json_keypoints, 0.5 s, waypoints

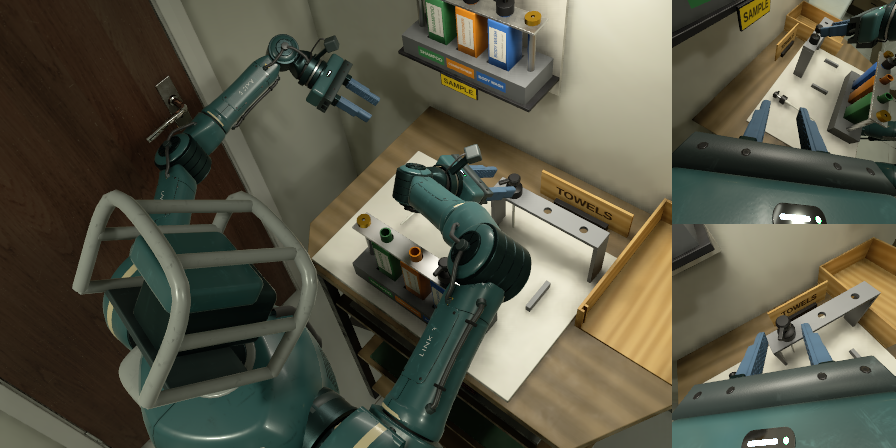R 624 -12 199, 77 -29 -57, -36 -93 0, 48. L 621 302 231, 27 -77 -57, -94 -33 0, 38. Base. Camera -20 -464 1203, 32 51 -80, 66 -72 -20
{"right": {"points": [531.6, 23.1, 267.0, 635.7, 19.7, 198.5, 611.5, -43.8, 198.6]}, "left": {"points": [588.7, 395.1, 299.3, 593.4, 292.6, 230.7, 648.1, 311.6, 230.5]}, "base": [0.0, 0.0, 0.000]}

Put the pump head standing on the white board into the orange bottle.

{"right": {"points": [560.2, 8.6, 222.5, 662.5, 3.1, 153.9, 643.9, -50.6, 154.0]}, "left": {"points": [588.9, 395.0, 299.2, 593.6, 292.5, 230.6, 648.3, 311.5, 230.3]}, "base": [0.0, 0.2, 0.000]}
